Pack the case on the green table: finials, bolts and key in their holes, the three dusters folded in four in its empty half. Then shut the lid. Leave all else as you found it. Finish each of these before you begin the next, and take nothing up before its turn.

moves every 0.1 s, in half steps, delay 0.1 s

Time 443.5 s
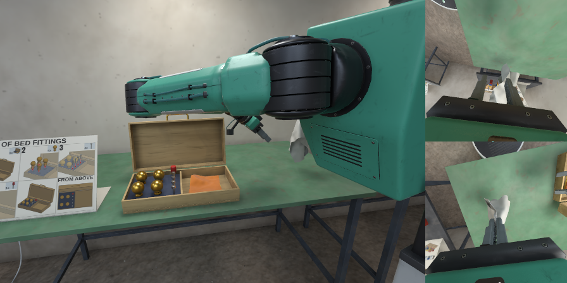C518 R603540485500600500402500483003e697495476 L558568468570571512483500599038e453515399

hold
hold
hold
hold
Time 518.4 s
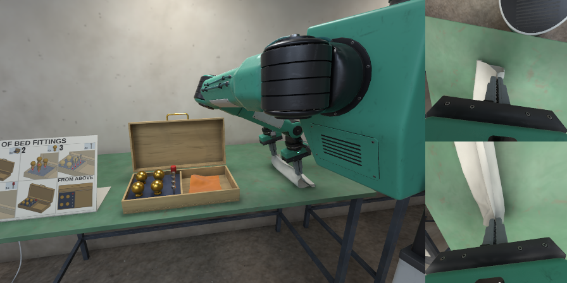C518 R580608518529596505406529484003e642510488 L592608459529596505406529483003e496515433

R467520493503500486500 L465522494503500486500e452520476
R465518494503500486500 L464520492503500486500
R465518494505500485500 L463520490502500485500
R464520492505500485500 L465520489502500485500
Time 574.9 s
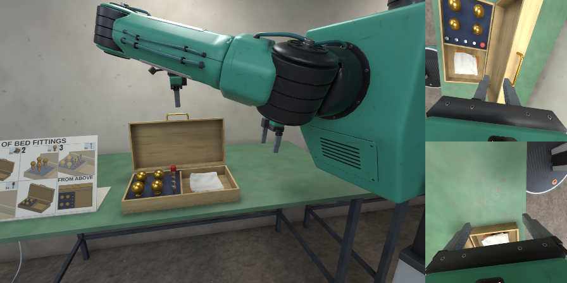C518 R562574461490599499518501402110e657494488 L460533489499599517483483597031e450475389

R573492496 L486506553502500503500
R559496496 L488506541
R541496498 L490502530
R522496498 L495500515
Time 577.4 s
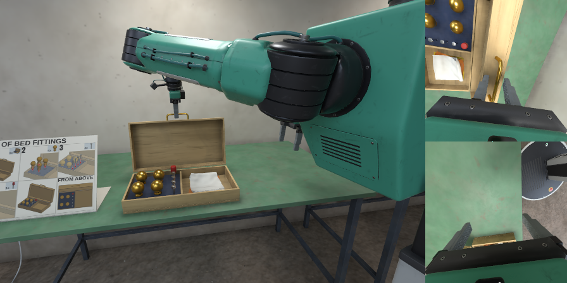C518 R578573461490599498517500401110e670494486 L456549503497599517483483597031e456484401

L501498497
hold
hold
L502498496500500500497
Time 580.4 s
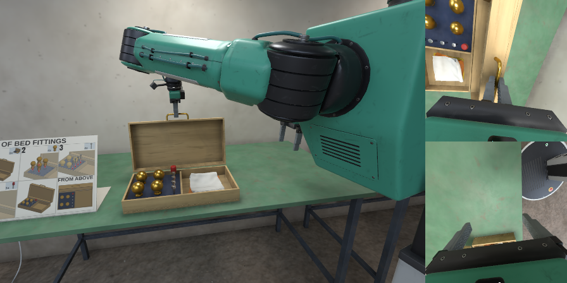C518 R578573461490599498517500401110e670494486 L456548501496598519484481597008e453483397

L510490456508498502500e474490455
L511492453510500501500e473488451
L511494450510500501500
L511494450509498499500
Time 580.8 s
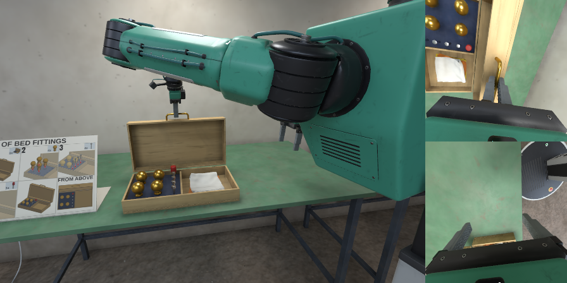C518 R578573461490599498517500401110e670494486 L458547493495596526484474595008e446480385

L511496450509498499500
L511498453510500501500
L511500450510500501500
L510502451510498501500
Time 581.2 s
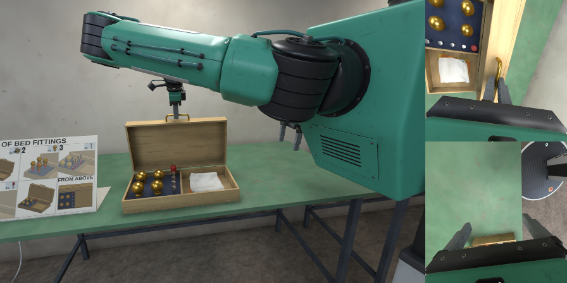C518 R578573461490599498517500401110e670494486 L460546483494594533485466593008e441481373

L510504451510498501500e485504453
L510506451510500501500e486502452
L510508451510500501500e487506454
L511510453510498501500e486514452
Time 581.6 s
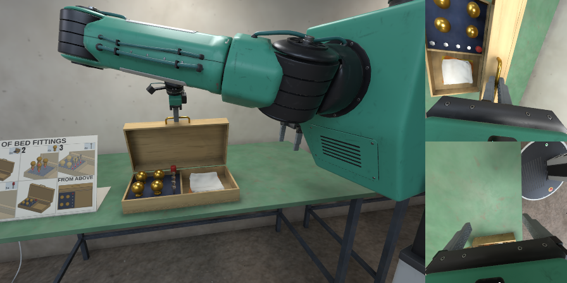C518 R578573461490599498517500401110e670494486 L461548473493591540485459590008e438482362

L509512454510498501500
L509514454510500501500
L509516454508500502500
L509518454510498501500
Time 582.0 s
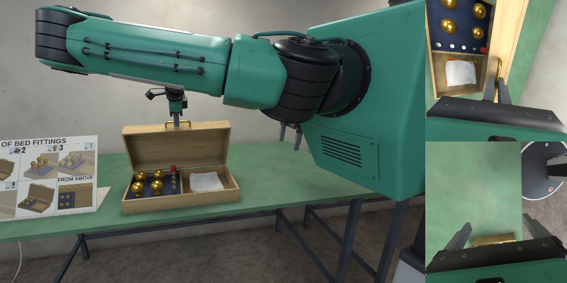C518 R578573461490599498517500401110e670494486 L463550464492588547486452587008e435486351

L508520457510498501500
L508522457510500501500
L507522462508500502500
L507520467507498500500
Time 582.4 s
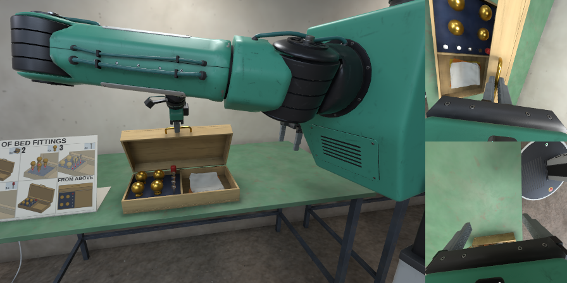C518 R578573461490599498517500401110e670494486 L465555455491584553486446583008e434491341

L506516475506498501500
L504512481504500500500
hold
hold
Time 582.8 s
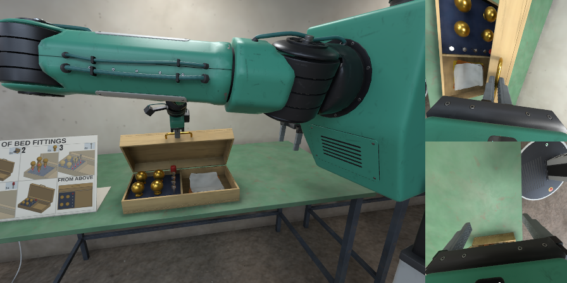C518 R578573461490599498517500401110e670494486 L466558450490582556486443581008e434494336

hold
L502504496503498501500
L502508489506498501500
L503516482506498501500
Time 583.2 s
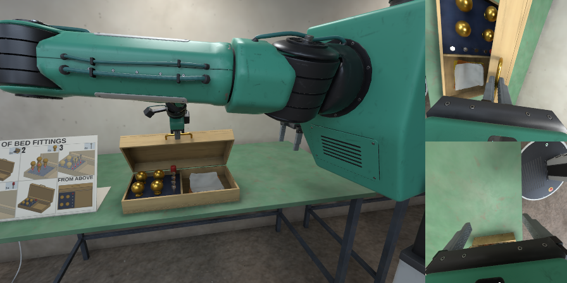C518 R578573461490599498517500401110e670494486 L466559448490581558486441580008e434494334

L505520478507500500500
L505526473507500500500
L505528471508500502500
L505530471510498501500
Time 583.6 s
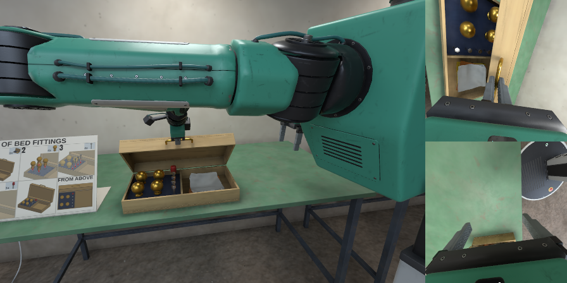C518 R578573460490599498517500401110e670494486 L467563443489578562487437577008e434498328

L505532471510498501500
L503534472508500502500
L505534473508500502500
L504534476510500501500
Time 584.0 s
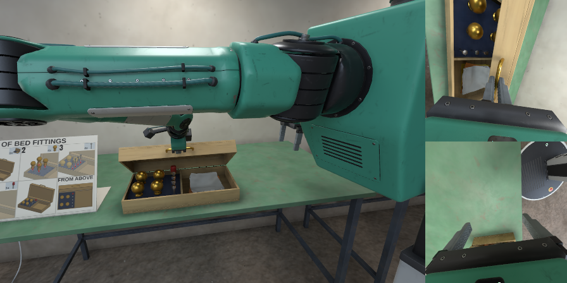C518 R578573460490599498517500401110e670494486 L468570437488574567488432572008e435502321

L504536476511500502500
L504536476511500502500
L503536479508500502500
L503536482508500502500
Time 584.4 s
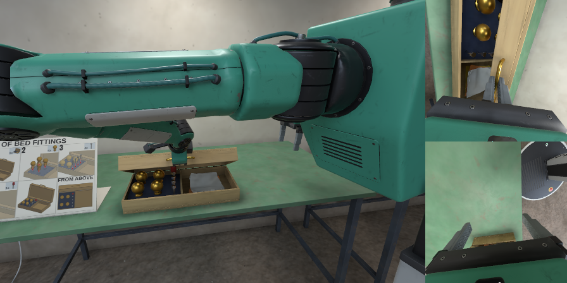C518 R578573460490599498517500401110e670494486 L469577432488568572488427567008e436505316

L503536482509500504500
L503538482511500502500
L502538485509500504500
L502538485509500504500
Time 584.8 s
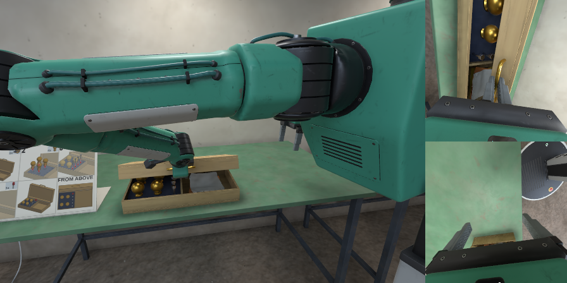C518 R578573460490599498517500401110e670494486 L469586428487563576489423562008e436507315

L503538486509500504500
L503538486509500504500
L502536489509500504500
L504534491508500502500
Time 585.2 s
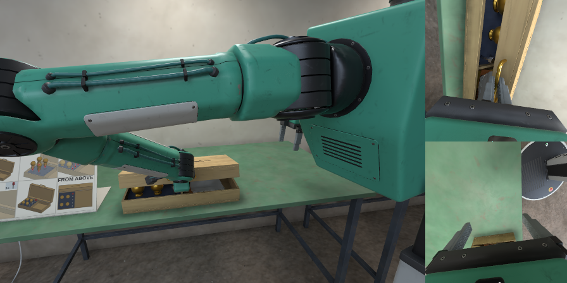C518 R577573461490599498517500401110e670494486 L470594425486558580490418557008e436509317

L504530491508500502500
L503524493
L502518496504500502500
hold
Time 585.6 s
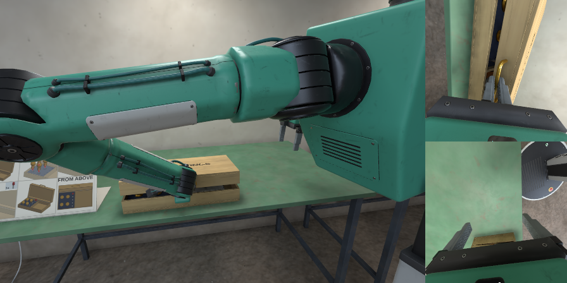C518 R577573461490599498517500401110e670494486 L470600424485554583490416553008e436512320

L502500499
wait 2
L502500499
L502502499501500502500
L503504498
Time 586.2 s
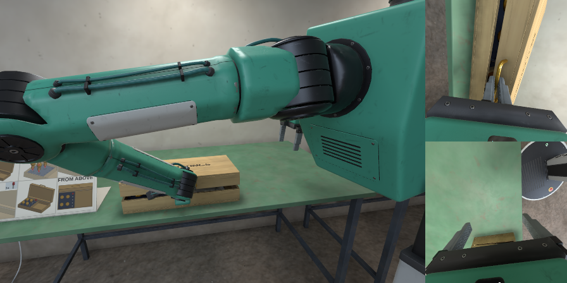C518 R577573461490599498517500401110e670494486 L470601424485554583490416553008e436513320

L503506498503502501500
L502510496504502502500
L502510496
L502510496504500502500
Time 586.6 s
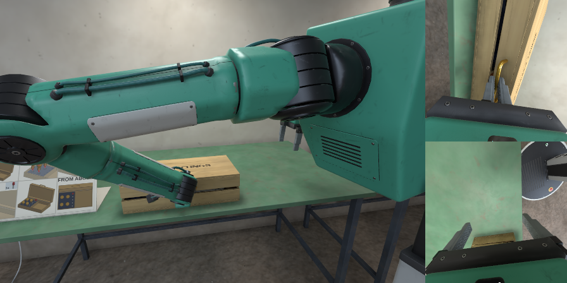C518 R577573461490599498517500401110e670494486 L470603424485552584491414551008e435514322

L503508498
L503506498
L503502498
L503500498
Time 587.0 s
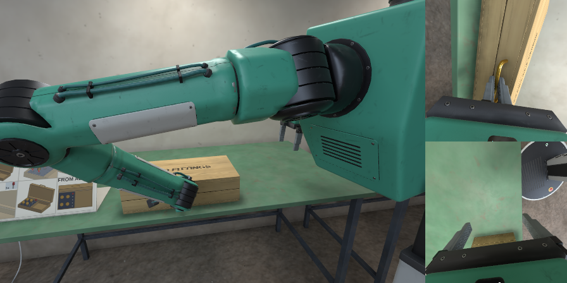C518 R577573461490599498517500401110e670494486 L470605423485551585491414550008e435515323

hold
hold
L503498498501500502513
hold
hold
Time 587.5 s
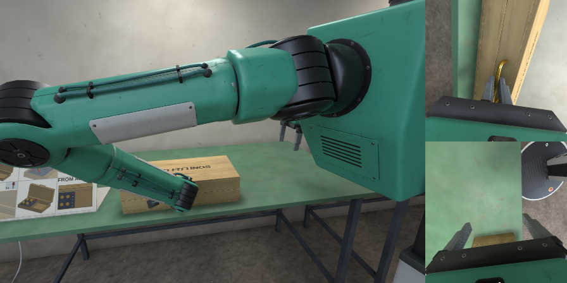C518 R577573461490599498517500401110e670494486 L470605423485550585491413549021e435515323

hold
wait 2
L503494493
L503492486
L505488478
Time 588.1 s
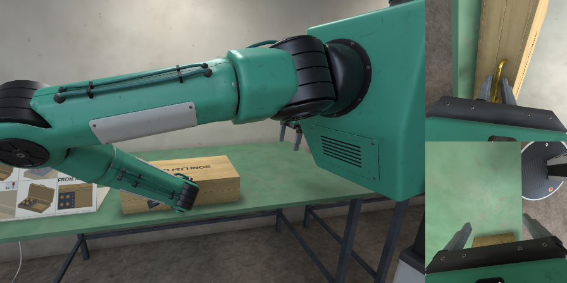C518 R577573461490599498517500401110e670494486 L470604422485550585491413549021e436515322

L507484474
L506482472
L506482472
L507486477
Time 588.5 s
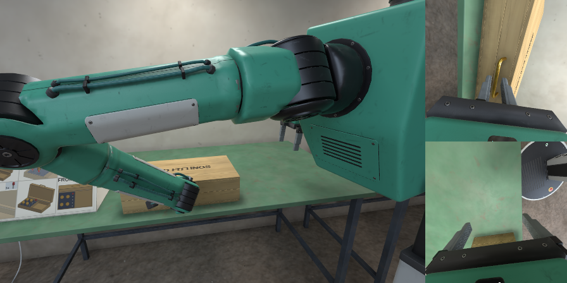C518 R577573461490599498517500401110e670494486 L471601417485550585491413549021e437512316

L505490482
hold
L502496496
hold
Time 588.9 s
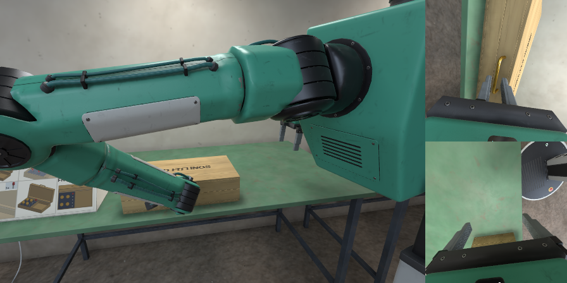C518 R577573461490599498517500401110e670494486 L472600415485550585491413549021e437511313

hold
hold
hold
L503496501
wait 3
L499492498494500499540
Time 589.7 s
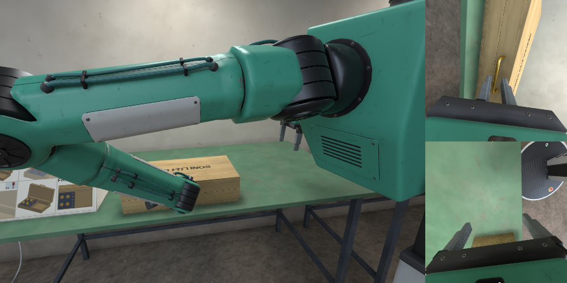C518 R577573461490599498517500401110e670494486 L472600415485550585491413549021e437511313

L496484498489500498540
L492472495483500499540
L489464493479500497540
L485456495475500494539
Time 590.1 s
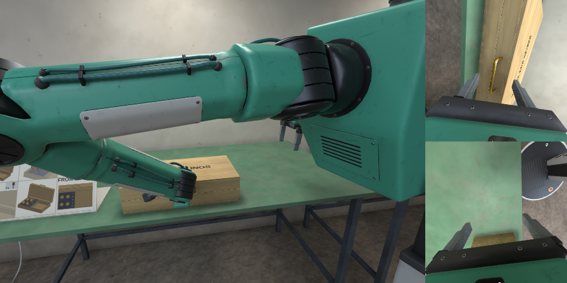C518 R577573461490599498517500401110e670494486 L470595414486559579490420559093e439507307

L485452495473500495500
L485450495471500495500
L486450492471500495500
L484448494471500495500
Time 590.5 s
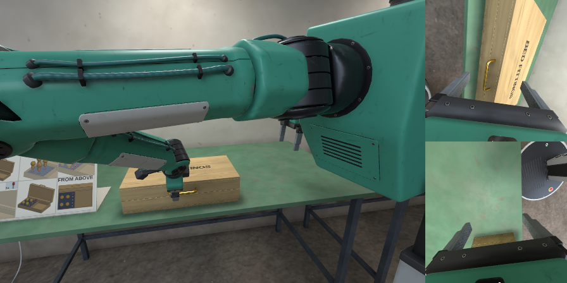C518 R577573461490599498517500401110e670494486 L466585414488574566488433573110e442504300

L482444495470500493500
L479440497470500493500
L478438499471500495500
L478436499471500495500
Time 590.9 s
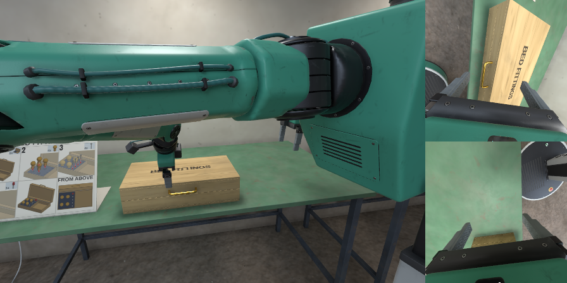C518 R577573461490599498517500401110e670494486 L461573413491587549486450586110e442503300

L478436499472500494500
L478440499474500493500
L481446500476500496500
L486456500482500497500
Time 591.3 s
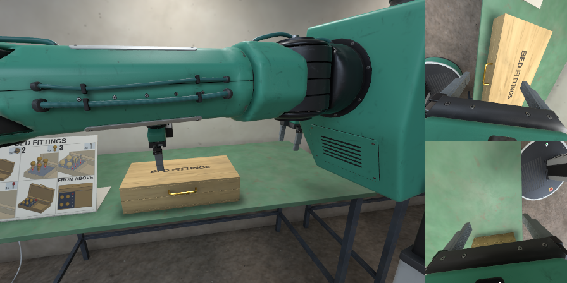C518 R577573461490599498517500401110e670494486 L456562413494595532484468593110e439503305

L490468499486500497500
L496482498
hold
hold
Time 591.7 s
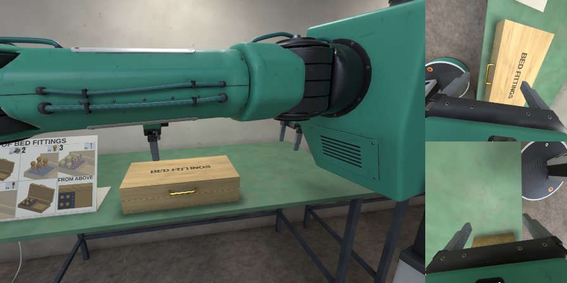C518 R577573461490599498517500401110e670494486 L454558413496597526484474595110e439503308

hold
hold
hold
hold
